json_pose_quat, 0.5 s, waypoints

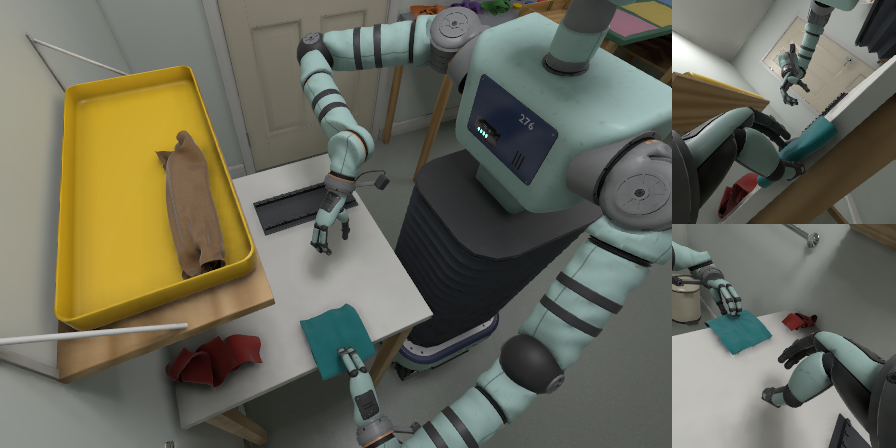R 435 -23 102, -10 29 -95, 94 34 0, 40, tips 13 13 104, 17 65 106, 3 66 105. L 501 192 11, 0 -79 -62, 0 62 -79, 35, tips 13 -15 105, 18 -63 105, 3 -62 105. Base. Camera 613 335 709, -26 -53 -80, -91 41 3
{"right": {"position": [0.435, -0.023, 0.102], "rotation": [0.126, -0.568, -0.809, -0.089], "gripper": 0.040, "thumb": [0.013, 0.013, 0.104], "index": [0.017, 0.065, 0.106], "middle": [0.003, 0.066, 0.105]}, "left": {"position": [0.501, 0.192, 0.011], "rotation": [0.000, -0.003, 0.899, -0.438], "gripper": 0.035, "thumb": [0.013, -0.015, 0.105], "index": [0.018, -0.063, 0.105], "middle": [0.003, -0.062, 0.105]}, "base": [0.000, 0.000, 0.000]}

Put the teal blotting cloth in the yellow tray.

{"right": {"thumb": [0.013, 0.013, 0.105], "index": [0.017, 0.066, 0.105], "middle": [0.003, 0.066, 0.106]}, "left": {"position": [0.501, 0.186, 0.011], "thumb": [0.013, -0.016, 0.105]}}
